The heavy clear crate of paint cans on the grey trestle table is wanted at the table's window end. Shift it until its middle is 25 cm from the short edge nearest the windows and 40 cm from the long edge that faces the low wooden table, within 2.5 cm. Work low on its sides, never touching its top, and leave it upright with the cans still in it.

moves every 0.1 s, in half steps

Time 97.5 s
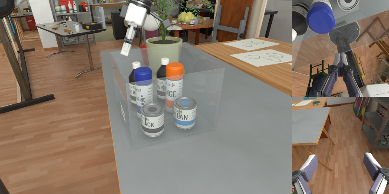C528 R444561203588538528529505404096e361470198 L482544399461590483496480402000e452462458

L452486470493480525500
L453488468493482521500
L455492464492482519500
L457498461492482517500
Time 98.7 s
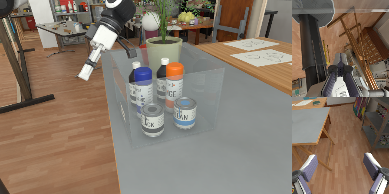C528 R444561203588539528529505404096e361470198 L456553370454572448543467416000e455469459

L461570449485466492500
L468582458484462488500
L475588467484460486500
L484594484484458482500
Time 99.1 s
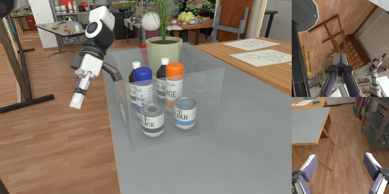C528 R444561203588539528528505404096e361470198 L450571362476568431561455435000e461479458

L495598505487456478500
L501592524487456476500
L502584542489456475500
L500572559493456477500
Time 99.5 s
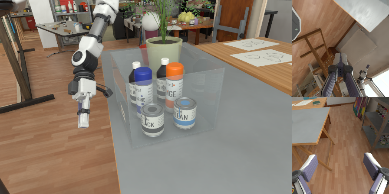C528 R444561203588539528529505404096e361470198 L450590368512562422569439461000e467494454

L498560575495456476500
L495546587499456476500
L490532596503454475500
L488520605505456477500
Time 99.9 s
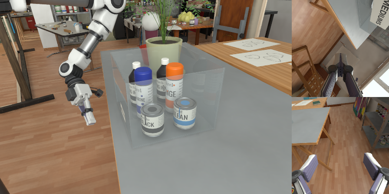C528 R444561203588538528529505404096e361470198 L449599386546556431566427484000e466509454

L488512608509458479500
L491506612512460480500
L493504616516462482500
L497504617518462482500
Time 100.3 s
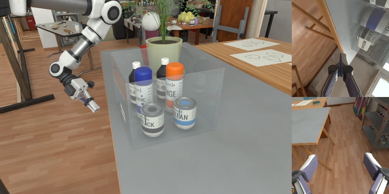C528 R444561203588538528529505404096e361470198 L447601410570554452559419495000e461517459

L499504617520464483500
L507502616522468485500
L517502613524470485500
L528502605522470485500
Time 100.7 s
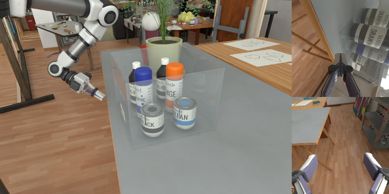C528 R444561203588538528529505404096e361470198 L448602432582551474552414495000e457520462

L541502595522470483500
L557498577520474481500
L572496555518476482500
L573492535514480484500
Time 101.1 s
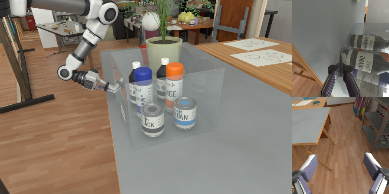C528 R444561203588539528529505404096e361470198 L459602448591542496541409492000e457518462

L563492520510484487500
R496498501 L546492510507490489500
L531494504503494494500
L516496500501496496500
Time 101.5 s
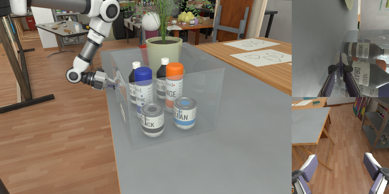C528 R444561203588539528529505404096e361470198 L470600451594535506535407490000e459516461

hold
L500498500
hold
hold
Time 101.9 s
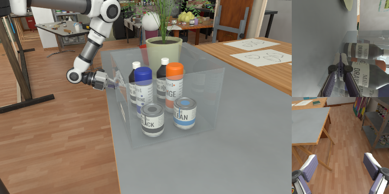C528 R444561203588538528529505404096e361470198 L471600451594534506534407490000e460516460

L501498494
L504498483498498502500
L507498475497496506500
L508498471497496506500
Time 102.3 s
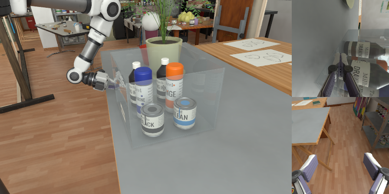C528 R444562203588539528529505404096e361470198 L472600448593537508537408492000e460515460

L508500469497498506500
L510500470497500504500
L514498468497500504500
L521498461497502506500
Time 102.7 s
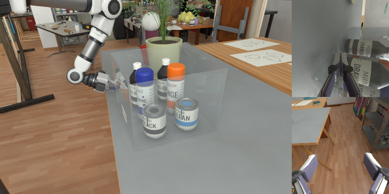C528 R443561204588538528529505404096e361470198 L474600442591541509541409495000e462513458

R500502498 L528498452497504506500
L529498448497504506500
L533498445495504507500
L533498445495506507500
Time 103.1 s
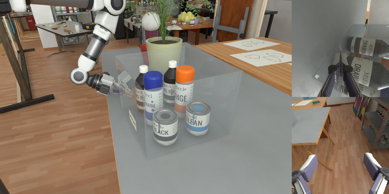C528 R444562204588539528528505404096e362471198 L480600432589546506546411496000e466510454

R498498500 L535498447497508506500
L535498447497508506500
L536498449497508504500
L538498449497508504500
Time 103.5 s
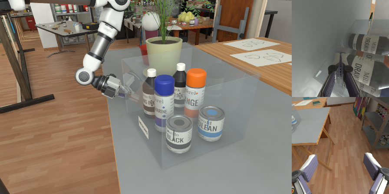C528 R444561204588538528529505404096e361470198 L487600422586550501550414496000e472507447

L540498448497510504500
L540496450497510504500
L538496453496510503500
L537496457498510502500
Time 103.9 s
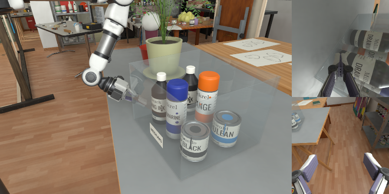C528 R444561204588539528529505404096e361470198 L495600412584554495553416494000e477503439

L530498466498508500500
L521498477498506500500
L512498486
hold
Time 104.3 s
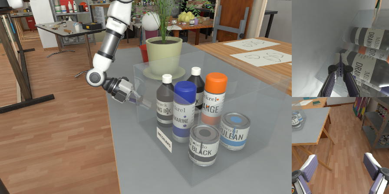C528 R444562204588538528529505404096e361470198 L498600408583555492554416493000e480500435

hold
L504498497
L507498493500502498500
L515498488499504496500
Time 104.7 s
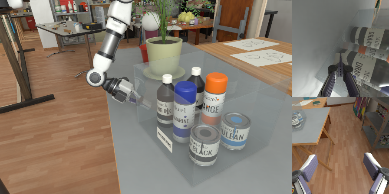C528 R444561204588538528529505404096e361470198 L499600408584554491554416493000e480500434

L525498477501504494500
L534500467503504494500
L539500463501506492500
R498498500 L543498460501506492500
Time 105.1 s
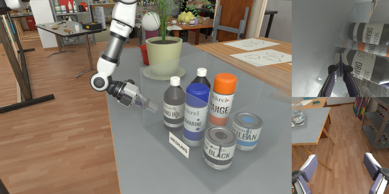C528 R444562203588538528529505404096e361470198 L505600401586550489549414490000e484500423

L547498460501504492500
L547498460501504492500
L547498460501504494500
L547498461501502496500
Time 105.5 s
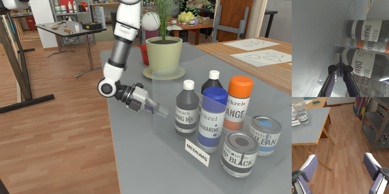C528 R444561203588538528529505404096e361470198 L515600393587547488546412488000e488500410

L548498463
L548498463502500498500
L550498465
L552496465502500498500
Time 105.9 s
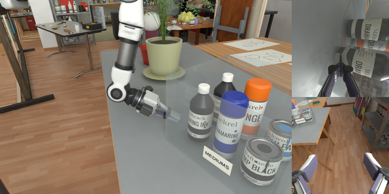C528 R443561203588538528528505404096e361470198 L524601386587547489546412487000e489498399

L548496469
L545496472
L532496480
L521496489500500498500
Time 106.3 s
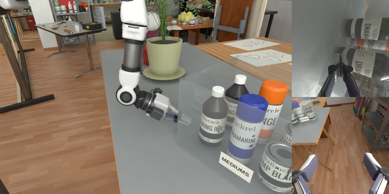C528 R444562203588538528529505404096e361470198 L531600381588547489546412486000e489497392

L506494501
L496494513500498498500
L483492526500492502500
L476490533503486504500
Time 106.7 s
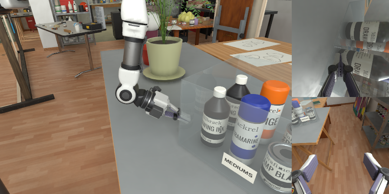C528 R444562203588538528529505404096e361470198 L531599383588547491546412487000e489496394

L483492522
L493498509500496500500
L498500502
hold
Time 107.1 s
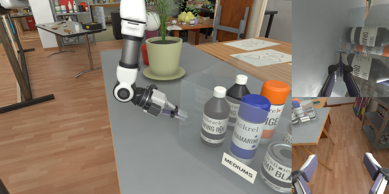C528 R444562203588538528529505404096e361470198 L529599386588548496547413489000e489495395

hold
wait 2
L498496502
hold
hold
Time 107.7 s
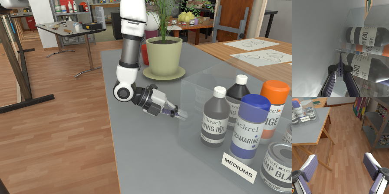C528 R444562203588538528529505404096e361470198 L529598386588548496547413489000e489494395

hold
L484494502503496504540
L466488502505490509540
L444480505506482517540
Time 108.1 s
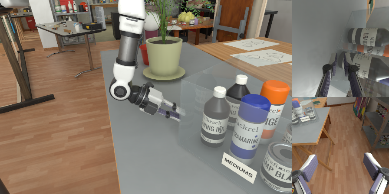C528 R444562203588538528529505404096e361470198 L524597386585552501552415489028e489492394

L429474509509476521540
L419470517511474521540
L421468525513472519540
L426464532514472514525
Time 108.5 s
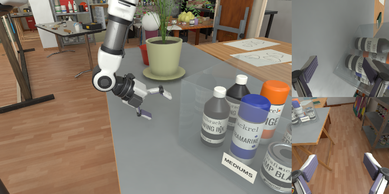C528 R444562203588538528529505404096e361470198 L510591389576562518564423493095e487482388

L432462537513472510500
L442462538513476506500
L452466533513480504500
L467476525508484503500
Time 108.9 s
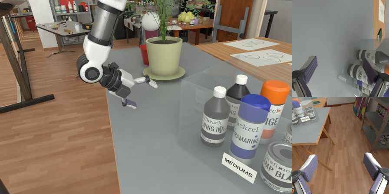C528 R444562203588538528529505404096e361470198 L497584396568564535569428497096e485475383

L480484517504490501500
hold
L497498504502498500500
hold
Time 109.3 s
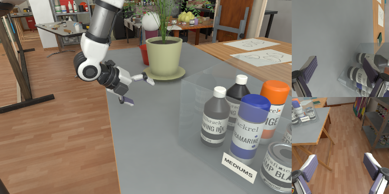C528 R444562203588538528529505404096e361470198 L495582398566563540569428499096e485474382

hold
hold
hold
hold
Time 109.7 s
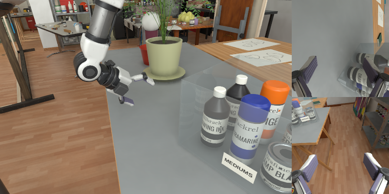C528 R444562203588538528529505404096e361470198 L495582398566563540569428499096e485474382

hold
hold
hold
hold
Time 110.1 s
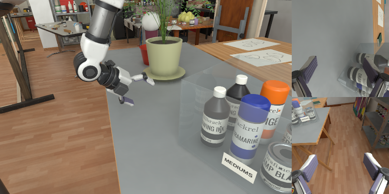C528 R444562203588538528529505404096e361470198 L495582398566563540569428499096e485474382

hold
hold
hold
hold
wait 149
done
